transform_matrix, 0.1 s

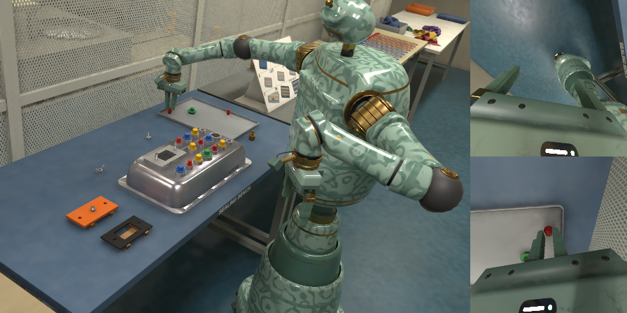R 490 -572 37, -1 0 -100, 83 -56 0, 16. L 294 382 211, 0 0 -100, 0 -100 0, 110. Base. Camera 729 1237 839, -26 -84 -48, -97 21 15
right matrix: 0.560 0.829 -0.006 0.490 0.829 -0.560 -0.004 -0.572 -0.007 -0.003 -1.000 0.037; gripper: 0.016
left matrix: 1.000 0.001 -0.002 0.294 0.001 -1.000 0.001 0.382 -0.002 -0.001 -1.000 0.211; gripper: 0.110
base: 0.000 0.000 0.000

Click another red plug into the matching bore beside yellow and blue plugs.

right matrix: 0.560 0.828 -0.005 0.490 0.828 -0.561 -0.005 -0.572 -0.007 -0.001 -1.000 0.030
left matrix: 1.000 0.001 -0.002 0.294 0.001 -1.000 0.001 0.383 -0.002 -0.001 -1.000 0.211
